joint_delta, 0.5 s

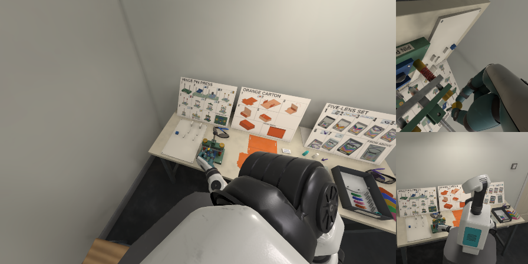R joints -41 13 107 -97 -28 16, 289 -342 142, 51 -86 -6, 82 50 -28, 2, tips 15 35 124, 17 58 125, 7 45 63, -10 43 56, -22 41 51. Torso joints 454. Base. Head -41 51. Camera 45 -55 763, 47 -42 -78, -66 -75 0

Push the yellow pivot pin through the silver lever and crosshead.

R494531462408457621498t504517494i502483493m500500500r500500500l500500500 B500500500
